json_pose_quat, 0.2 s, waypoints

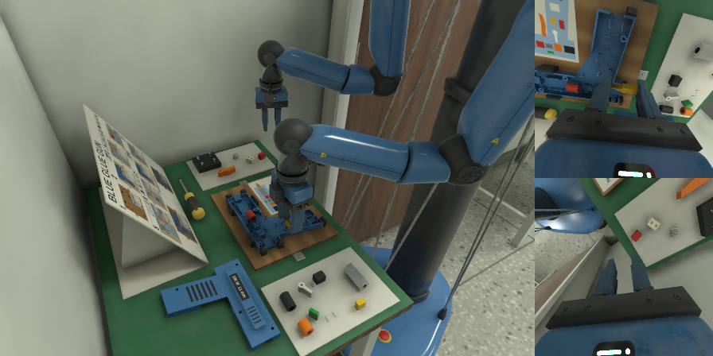R 306 -335 891, 0 0 -100, 96 -27 0, 27. L 411 39 863, 0 1 -100, -11 99 1, 45. Base. Camera 660 542 1432, -28 -73 -62, -93 37 -1
{"right": {"position": [0.306, -0.335, 0.891], "rotation": [0.000, 0.798, 0.603, -0.001], "gripper": 0.027}, "left": {"position": [0.411, 0.039, 0.863], "rotation": [0.001, 0.054, -0.999, -0.005], "gripper": 0.045}, "base": [0.000, 0.000, 0.000]}

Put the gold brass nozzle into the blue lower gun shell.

{"left": {"position": [0.429, -0.012, 0.862], "rotation": [0.000, 0.054, -0.999, -0.002], "gripper": 0.035}}
